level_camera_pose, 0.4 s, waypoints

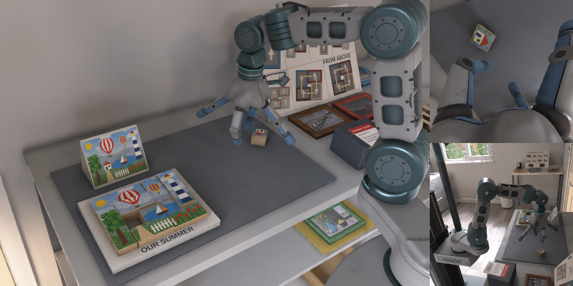R 103 579 860, 0 100 0, -42 -1 -91, 52, tips 0 -36 158, 124 0 138, 0 36 158, -124 0 138. Camera 655, 3 58 81, 100 -5 0
R526645465500600500458499409052t500500500i500500500m500500500r500500500

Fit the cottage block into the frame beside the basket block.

R539647480500600500475500403052t500501500
